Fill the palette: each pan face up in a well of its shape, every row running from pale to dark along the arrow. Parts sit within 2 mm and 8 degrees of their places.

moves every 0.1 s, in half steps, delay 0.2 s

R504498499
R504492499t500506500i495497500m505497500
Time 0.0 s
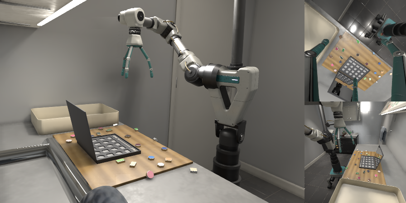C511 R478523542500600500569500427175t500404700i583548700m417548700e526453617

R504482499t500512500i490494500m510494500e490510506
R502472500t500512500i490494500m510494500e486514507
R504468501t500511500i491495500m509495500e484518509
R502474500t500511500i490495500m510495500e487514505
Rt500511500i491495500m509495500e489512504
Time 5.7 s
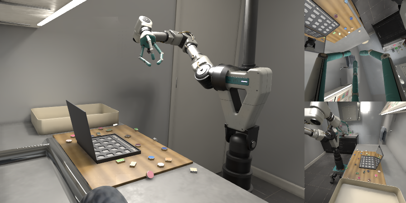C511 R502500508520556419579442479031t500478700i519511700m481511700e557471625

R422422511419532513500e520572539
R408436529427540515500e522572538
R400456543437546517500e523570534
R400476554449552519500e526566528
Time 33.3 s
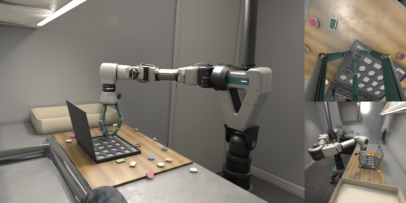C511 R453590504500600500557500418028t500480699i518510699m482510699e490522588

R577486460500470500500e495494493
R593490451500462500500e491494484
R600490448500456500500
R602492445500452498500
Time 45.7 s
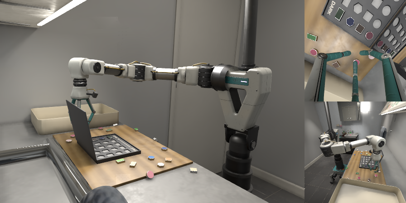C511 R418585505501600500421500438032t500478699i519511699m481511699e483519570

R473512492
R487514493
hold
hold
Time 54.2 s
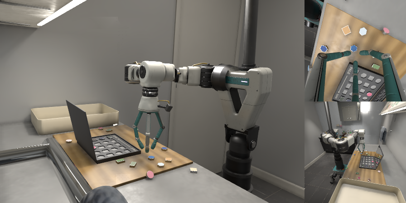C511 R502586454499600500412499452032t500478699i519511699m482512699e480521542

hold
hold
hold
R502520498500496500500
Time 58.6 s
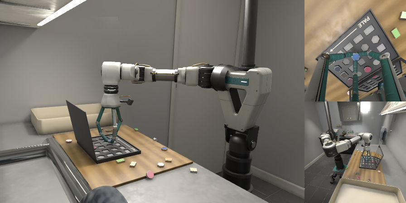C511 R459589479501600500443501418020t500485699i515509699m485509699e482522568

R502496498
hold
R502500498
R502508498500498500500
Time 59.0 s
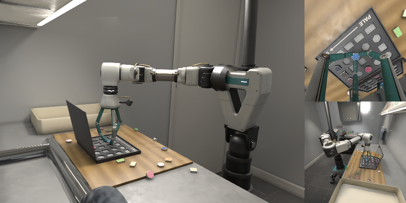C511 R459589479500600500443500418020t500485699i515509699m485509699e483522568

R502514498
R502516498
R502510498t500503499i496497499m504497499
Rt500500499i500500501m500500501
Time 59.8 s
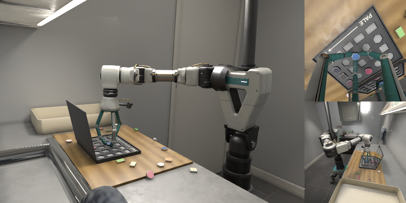C511 R459592479500600500444500417024t500484699i516510699m484510699e482524568

Rt500496500
hold
Rm499500500
R502496498i501500500
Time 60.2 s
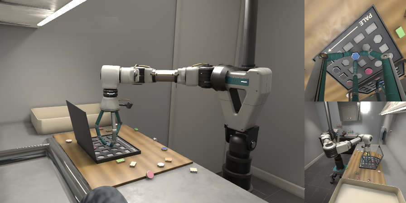C511 R459592479500600500444500417030t500479699i518511699m482511699e482524568

R502490498
R502484498
R502482498
hold
hold
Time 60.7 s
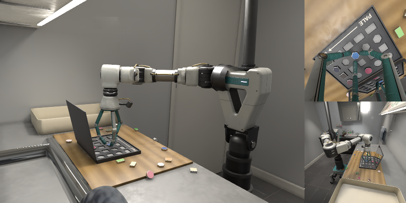C511 R459590479500600500444500417030t500479699i519511699m481511699e482523568

hold
hold
R508488493500496500500i498499499m502499499
R516480483500494500500t500505499i492496498m507496498
R529482463500488500500t500500501i499499500m501500500e493488474
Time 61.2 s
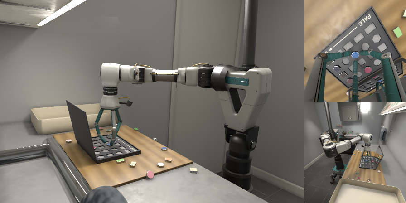C511 R459589479500600500444500417030t500479699i519511699m482510699e482523567

R543488444500484500500t500504499i495497499m505497499
R558492423500476500500t500498501i504502502m496502502
R570492407500470500500i503502501m497502501
R576492398500464502500t500497501
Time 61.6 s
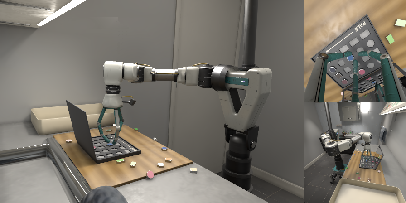C511 R465587471500600500452500413021t500482698i514508698m486508698e481521561

R579492395500462502500
R576492396500462500500e496496409
R573492402500466500500
R564490414500472500500
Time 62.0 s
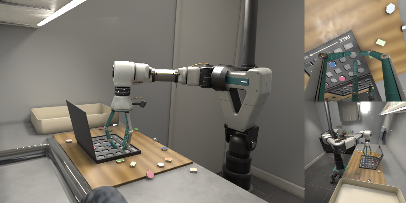C511 R477587455500600500470500405029t500479699i518510699m482511699e480521546

R555492428498478500500
R540500447498486500500
R529510463
hold
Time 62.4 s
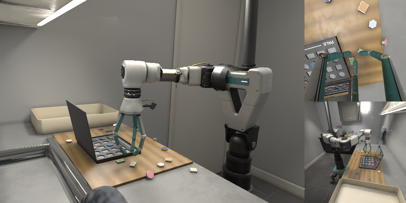C511 R486586442500600500484500401029t500479699i518510699m482511699e480521534

R510506490500498500500
hold
hold
hold
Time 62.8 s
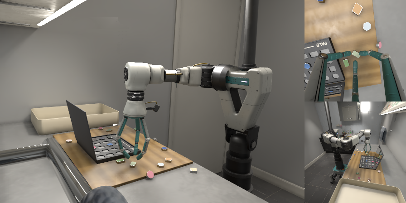C511 R488587440500600500485500401029t500479699i518510699m482511699e480521531

R502520500500502502500
R500538500
R500544500
R500534500500502500500
R502518498
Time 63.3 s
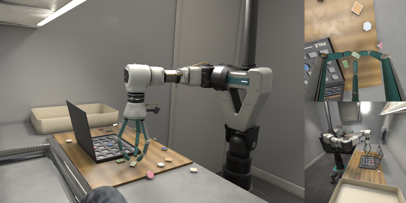C511 R488590440500600500485500401029t500479699i518510699m482511699e480523531

hold
hold
Rt500503500i498499500m502499500
Rt500505500i496498500m504498500
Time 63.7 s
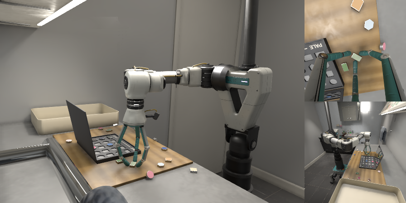C511 R487594440500600500484500401029t500479699i518510699m482510699e481525531

hold
Rt500502500i499499500m501499500
Rt500506498i494497498m506496498
Rt500508497i492495497m508495497
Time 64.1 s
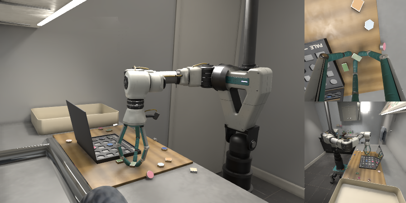C511 R487594440500600500484500401023t500481700i515509699m485509699e481525531

Ri492495497m508496497
Rt500505499i492496498m508497498
hold
hold
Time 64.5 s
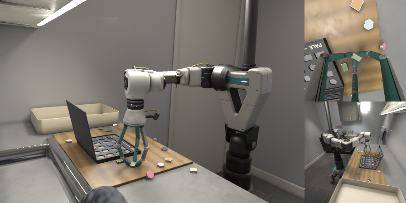C511 R487595440500600500484500401018t500485698i513507698m486507698e481525531

R500486510500492500500
R497472522500484500500
R491466539500470502500
R488470553500462502500e495482552
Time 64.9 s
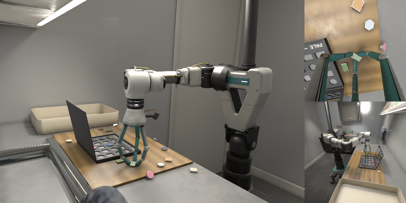C511 R487593441500600500487500401018t500485699i513507699m486507699e480525533

R486476554500454500500e496484556
R486478552500452500500i491497497
R488482546500452500500
R488486544502452500500
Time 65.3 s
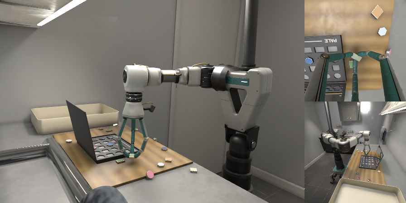C511 R484589449500600499510499401018t500485699i513507699m486507699e479522541

R488492546502452500500
R487494550502450500500
R485492558502452500500
R484492562500454500500t500503499m509497497
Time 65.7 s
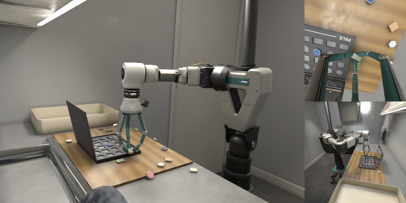C511 R482588457500600500537500407018t500485699i513508699m486507699e480522549

R486500554500466500500
R489510541500476500500
R495512523
hold
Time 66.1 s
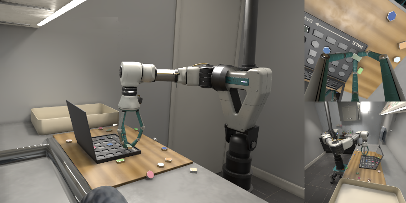C511 R479588466500600499556500417018t500485699i513508699m486507699e480522558

hold
hold
hold
R502506500500498500500
R500514502
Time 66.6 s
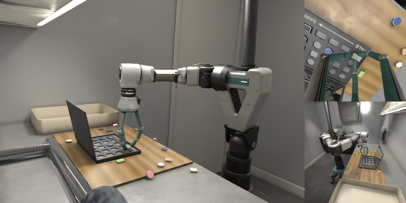C511 R479589467500600500558500418018t500485699i513508699m486507699e481523559

R500518502
R500514500t500502499i493498498m507498498
Rt500501500i498499500m502499500
Rt500499500i501500500m499500500
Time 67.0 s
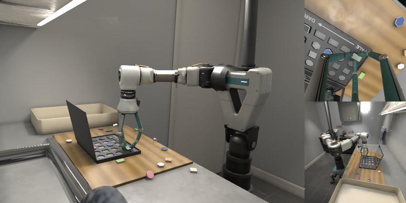C511 R478591467500600500559500419018t500485698i513508699m486507699e481524559

Rt500499500i501501500m499501500
Rt500498500i502501500m499501500
Rt500497500i502502500m498501500
Rt500498500m498501500
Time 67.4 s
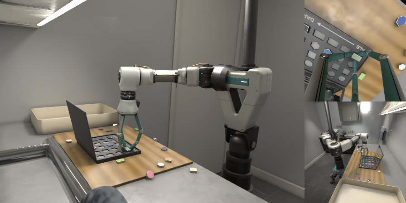C511 R478592467500600500559500419021t500484699i515508699m485508699e481524559

Ri502501500m498502500
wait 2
R504494501i501501500
R504488501e501490504
R502484500
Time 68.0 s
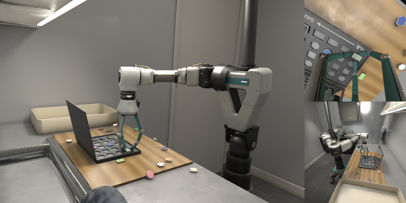C511 R478592467500600500559500419026t500482699i517510699m483510699e481524559

R502484498t500499500
Rt500498500
Rt500498500i501500500
Rt500499501
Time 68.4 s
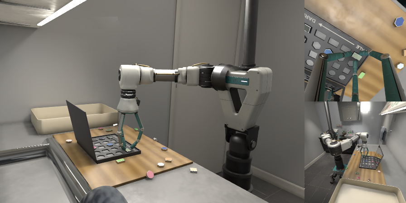C511 R478590467500600500559500419027t500481699i517510699m483510699e481522559

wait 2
R509488488505500505500t500499500i501501500m498501500
R519480471510498508500
R533482442519498515500
R547490416527500518500e493476357
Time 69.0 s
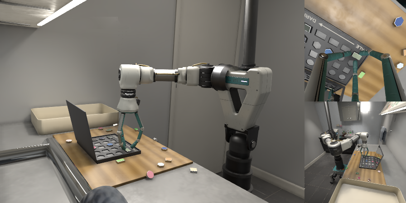C511 R479589467499600501559501419030t500479700i519511699m482510699e480521556

R558496396534500522500e505446321
R564498387538500525500e524420298
R564496389539500527500e549402290
R561498393539500529500e573406291
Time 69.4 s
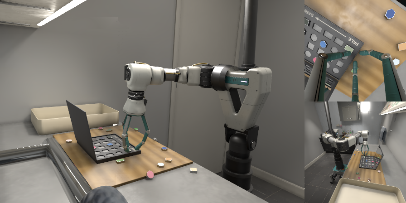C511 R485588454489598515558519421031t500478700i519511699m481511699e481514530

R556498396539500529500e597420294
R556500398539500529500e621438297
R558502396537500529500e645458301
R562504395535498528500e651500316
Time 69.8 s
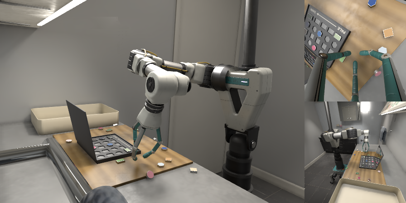C511 R493588440477591534554542427031t500478700i519511699m481511699e490503503

R561508401530498523500e645532346
R556512416524498520500
R541516444517498514500
R526518467
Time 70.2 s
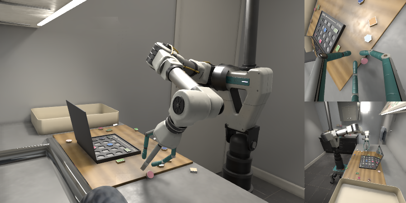C511 R502588423463576553546565439031t500478700i519511699m481511699e519502468

R513514487
R505508495502500502500
hold
hold
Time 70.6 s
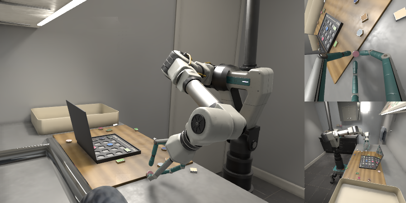C511 R506590418459571558543571444031t500478700i519511699m481511699e526508463

hold
R502498502
hold
R499500504
R493512515500500502500
R484524525500498502500
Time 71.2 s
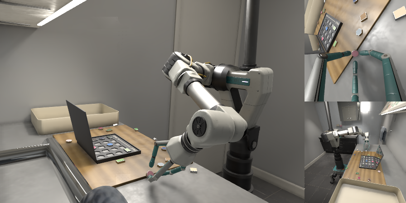C511 R506591417459570558542571444031t500478700i519511699m481511699e526508462

R483528529
R487522524
hold
R499504506
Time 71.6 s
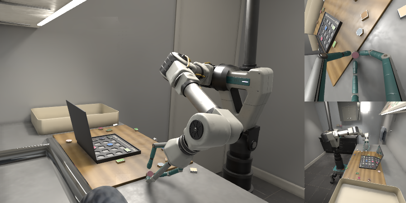C511 R503594421458570557542571444031t500478700i519511699m481511699e522509465

hold
Rt500503500i499500501m502500501
Rt500505500i497499501m504499501
R502500502t500505500i497499501
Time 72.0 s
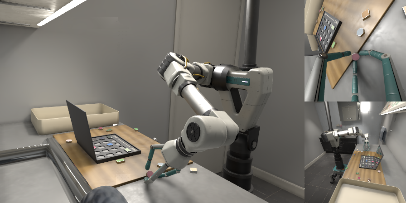C511 R503595422458570557542571444029t500479699i519510699m481510699e522509465

Rt500505500i496498500m505498500
Rt500501500i499500500m502500500
Rt500504499i494497498m507497498
Rt500507497i490495496m510495496
hold
Ri491496497
Rm509496497
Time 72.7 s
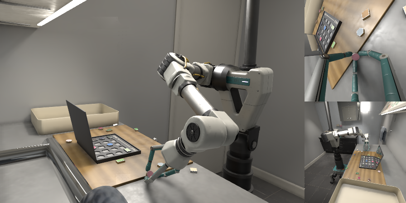C511 R503596422458570557542571444021t500484699i516508699m484508699e522509465

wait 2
R498484500497498495500
R492468500492494490500
R472456514486490480500e446452549
R452454532481486473500e421440581
R434460549478484469500e402444607
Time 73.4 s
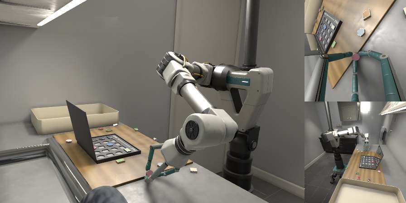C511 R502593422459573555546569443021t500484699i516509699m485508699e518505468

R423468561477480466500e396454626
R417478568475480466500e400464638
R415484571475478466500
R412488573474478468500
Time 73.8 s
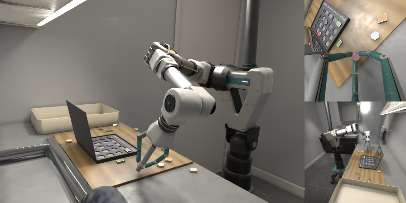C511 R492588428468585542562553441021t500484699i516509699m485508699e502496487

R408490574474478470500
R405492577472478471500
R400492580472478471500e447518656
R395490585471478473500e459518655
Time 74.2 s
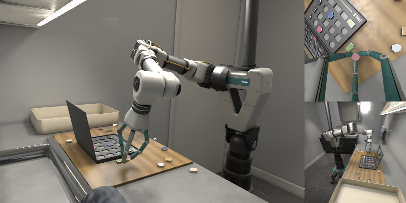C511 R477588439480594526577531444021t500484699i516509699m485508699e488495512

R393488585473478475500
R400490580474480480500
R411494570477482485500
R433504555484486490500
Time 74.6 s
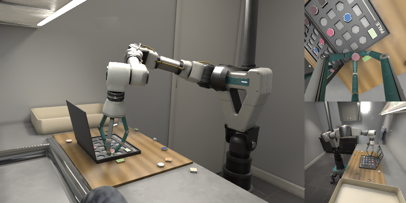C511 R461587451494599509587510451021t500484699i516509699m485508699e482499536

R454514539491492494500
R475514519
hold
hold
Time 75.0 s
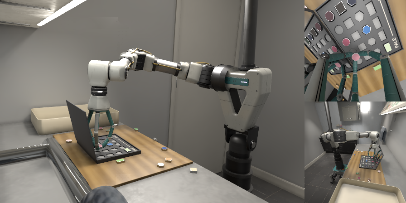C511 R450588459500600500590500457021t500484699i516509699m485508699e481503545

R502498500
hold
hold
R502506500
R502514500e500502498
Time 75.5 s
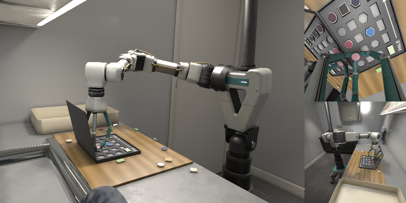C511 R449589459500600500590500457021t500484699i516509699m485508699e481503545

R502518500e500506500
R502512500t500504499i493497498m507496498
Rt500501499i498499499m502499499
R502502498t500499500i501500500m499500500
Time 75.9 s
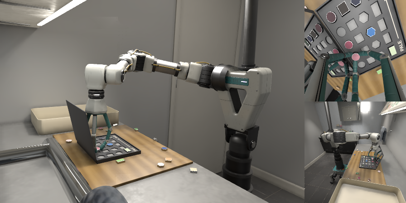C511 R449591459500600500590500457022t500484699i516509699m484508699e481503545

Rt500499500i501501500m499501500
Rt500498500i501501500m498501500
Rt500498500i502501500
Rt500498500i502501500m498501500
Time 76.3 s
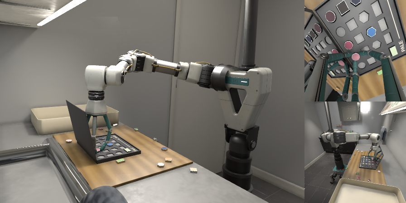C511 R449592459500600500590500457025t500482699i517509699m483509699e481504545

Rm498501500
Ri502501500m498502500
R502496500
R502494500
R502488500i501501500
R504482501t500499500i499500500
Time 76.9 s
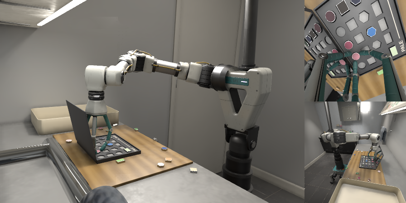C511 R449592459500600500590500457030t500481699i520511699m481511699e481504545

R504484499t500498500
hold
hold
hold
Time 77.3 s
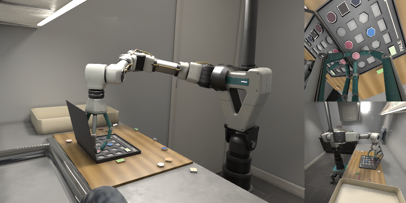C511 R449590459500600500590500457031t500479699i519511699m480511699e481503545

R513486497t500499501
R528478492
R555480484500502500500
R581488475500504500500
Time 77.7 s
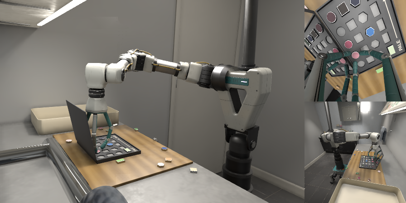C511 R450589459500600500590500457032t500478700i519511699m480511699e481502545

R604492466500506500500e503486488
R622492459500508500500e504480482
R632490458500508500500
R637492457500508498500
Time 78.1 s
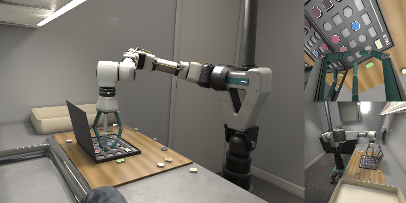C511 R465587454499600500589500454032t500478700i519511699m480511699e482500544

R637494457500508498500
R635496456500508498500e506484456
R634496458500508498500
R630494459
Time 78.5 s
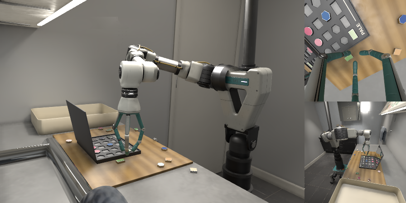C511 R486586448500600500587500450032t500478700i519511699m480511699e482497538

R617492462500506498500
R602492467
R577500476e509492461
R554510485498502500500
